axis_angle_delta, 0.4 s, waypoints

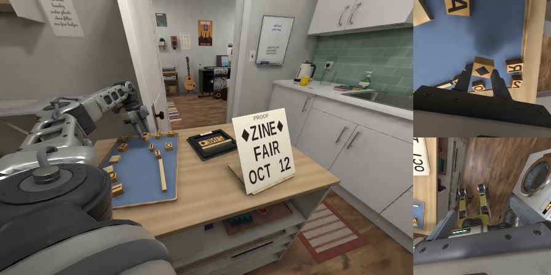R 300 -163 430, 0 0 -100, 0 -100 0, 110. L 301 688 81, 9 -19 -98, 89 46 0, 39. Base. Head 45 32. Camera 103 63 414, 60 60 -52, 71 -71 0

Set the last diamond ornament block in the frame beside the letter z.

right position: 0.0 0.0 0.0
left position: 11.9 -9.4 0.1; rotation: -0.01 -0.01 1.00 16.9; gripper: 3.3
head: -0.1 0.0
